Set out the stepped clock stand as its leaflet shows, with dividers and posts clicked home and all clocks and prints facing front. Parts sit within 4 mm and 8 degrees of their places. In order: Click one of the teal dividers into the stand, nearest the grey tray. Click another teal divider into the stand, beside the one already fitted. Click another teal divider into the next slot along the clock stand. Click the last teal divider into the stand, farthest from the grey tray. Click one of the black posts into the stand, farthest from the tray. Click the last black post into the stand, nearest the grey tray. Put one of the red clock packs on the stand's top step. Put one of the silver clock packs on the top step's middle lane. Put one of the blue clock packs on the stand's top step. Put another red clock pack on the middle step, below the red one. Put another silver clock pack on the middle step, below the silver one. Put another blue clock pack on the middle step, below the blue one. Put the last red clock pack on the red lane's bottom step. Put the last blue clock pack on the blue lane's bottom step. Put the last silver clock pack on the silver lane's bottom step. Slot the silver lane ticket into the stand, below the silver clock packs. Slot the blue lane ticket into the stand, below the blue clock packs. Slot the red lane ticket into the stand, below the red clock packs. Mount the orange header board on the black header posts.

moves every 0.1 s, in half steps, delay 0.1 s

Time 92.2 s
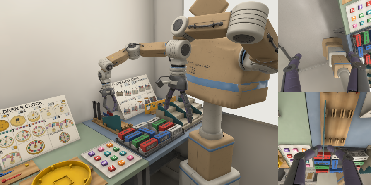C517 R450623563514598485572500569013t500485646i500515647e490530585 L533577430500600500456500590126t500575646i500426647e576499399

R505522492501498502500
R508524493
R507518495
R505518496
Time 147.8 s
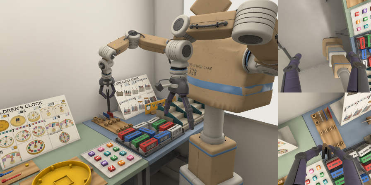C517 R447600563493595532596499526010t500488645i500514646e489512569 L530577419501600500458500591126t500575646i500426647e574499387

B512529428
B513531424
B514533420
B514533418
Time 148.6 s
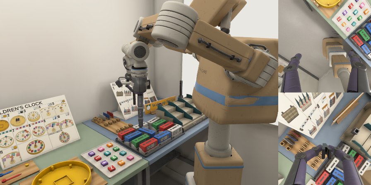C517 R489600594508595532598499480010t500488645i500514646e529512580 L497577427500600500504500600126t500575646i500426647e523499380

B513531423
B512529429
B512528433
B511525438
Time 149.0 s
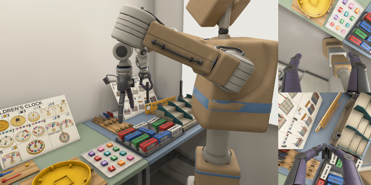C517 R513600601515595529591499458010t500488645i500514646e549512578 L484577437500600499526500597126t500575646i500426647e498499385

B509522445
B508520452
B506517459
B505513468
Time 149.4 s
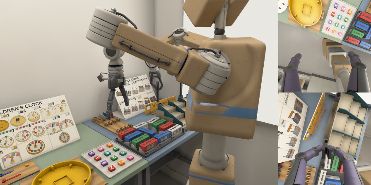C517 R532600602519595526582499443010t500488645i500514646e566512573 L475577446500600499543500591126t500575646i500426647e477499393

B504509477
R503496499 B502506485
hold
hold
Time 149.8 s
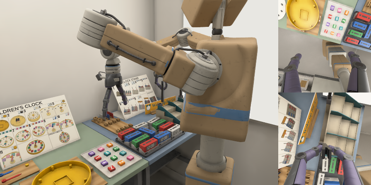C517 R537599602521595525579499439010t500488645i500514646e570511572 L473577449500600499547500588126t500575646i500426647e473499396

hold
hold
hold
R489494501500510500500
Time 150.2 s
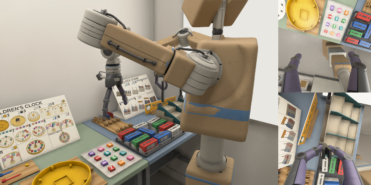C517 R537599603521595525579499439010t500488645i500514646e570512571 L473577449500600500547500588126t500575646i500426647e473499396

R477492506500520500500
R480496505500518500500
R487500502500512500500
R494500498i500469483
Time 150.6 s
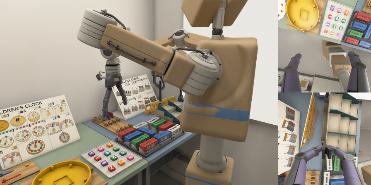C517 R533599604524595522572498431010t500488645i500514646e563514568 L473577449500600499547500588126t500575646i500426647e473499396

R501498496
hold
hold
hold
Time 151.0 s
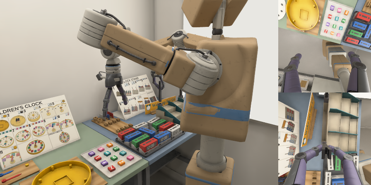C517 R533600604524595522571498430010t500488645i500514646e562515567 L473577449500600500547500588126t500575646i500426647e473499396

hold
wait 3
R506496495
hold
hold
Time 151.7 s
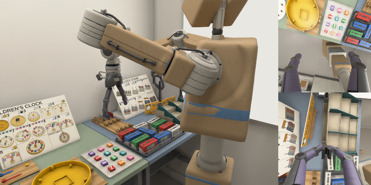C517 R533600604524595522571498430010t500488645i500514646e562515567 L473577449500600499547500588126t500575646i500426647e473499396

hold
R504500495500502500500
R502504494
R501506496498502499500
R501506496
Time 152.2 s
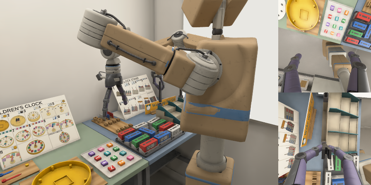C517 R533601604524595521570498429010t500488645i500514646e562515567 L473577449500600500547500588126t500575646i500426647e473499396

R501506496
R502506494501500498500
R502506494
R502508494
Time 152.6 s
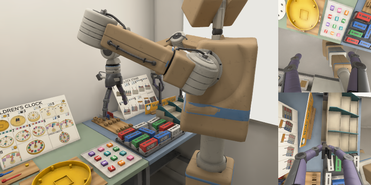C517 R533603604525595521570497429010t500488645i500514646e559518566 L473577449500600499547500588126t500575646i500426647e473499396

R503508497
R503496497
hold
hold
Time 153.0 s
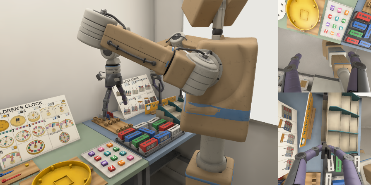C517 R532604604525595521570497429010t500488646i500514646e559518566 L473577449500600500547500588126t500575646i500426647e473499396

hold
hold
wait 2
R504496495500502500500
R504494493
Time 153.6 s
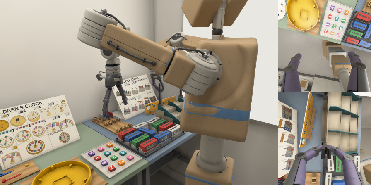C517 R532604604525595521570497429010t500488646i500514646e559518566 L473577449500600500547500588126t500575646i500426647e473499396

hold
R504500495
R503506497
R501508496
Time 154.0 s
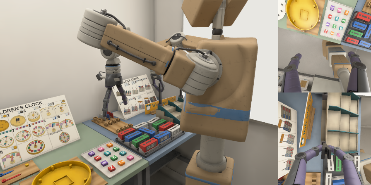C517 R532604604526595520569497428010t500488645i500514646e559518566 L473577449500600500547500588126t500575646i500426647e473499396

R504496495
hold
hold
hold
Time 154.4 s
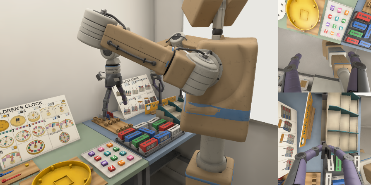C517 R532604604526595520569497428009t500488645i500514646e559518566 L473577449500600500547500588126t500575646i500426647e473499396

hold
hold
R503496497
R502494499502500501500
R501494498504500501500
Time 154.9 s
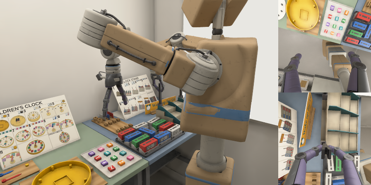C517 R532604604526595520569497428010t500488645i500514646e559518566 L473577449500600500547500588126t500575646i500426647e473499396

R501496498506500502500
R502500499
R503504497
R503506497
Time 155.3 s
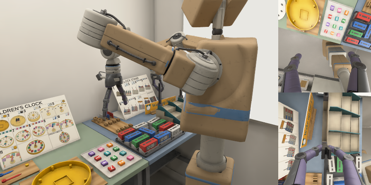C517 R532604604525594523569499428010t500488645i500514646e560518567 L473577449500600500547500588126t500575646i500426647e473499396

R501506496
R501506496
R504508495
hold
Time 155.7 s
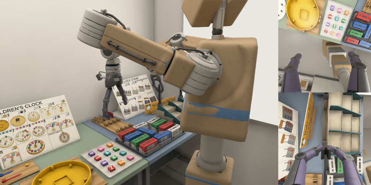C517 R532606604525594523569499428010t500488645i500514646e559519567 L473577449500600500547500588126t500575646i500426647e473499396

R503500497
hold
hold
hold
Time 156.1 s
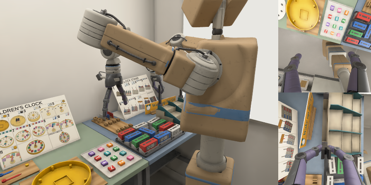C517 R532607604525594523569499428010t500488645i500514646e559520567 L473577449500600500547500588126t500575646i500426647e473499396

R503510497t500526486i500461474
R503522497t500528484i500459471
R503520497i500458471
R504514495502500501500
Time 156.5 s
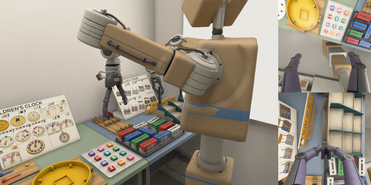C517 R532610604525594523569499428009t500488645i500514646e559522567 L473577449500600500547500588126t500575646i500426647e473499396

R504508495
R504512495
R503516497
R503520497
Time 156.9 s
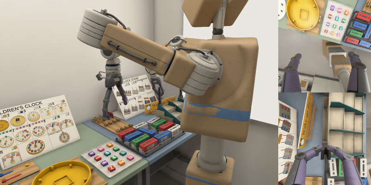C517 R532611604525594524569500428009t500488645i500514645e558523567 L473577448500600500547500588126t500575646i500426647e473499396

Rt500529483i500460474
hold
hold
R505510497
R505502497
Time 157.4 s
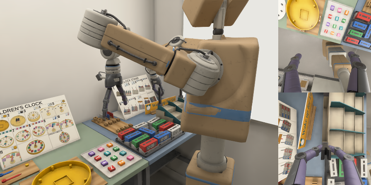C517 R532611604525594524569500428009t500489645i500514645e558523566 L473577448500600500547500588126t500575646i500426647e473499396

R505496497
R503490497
R503490497
hold
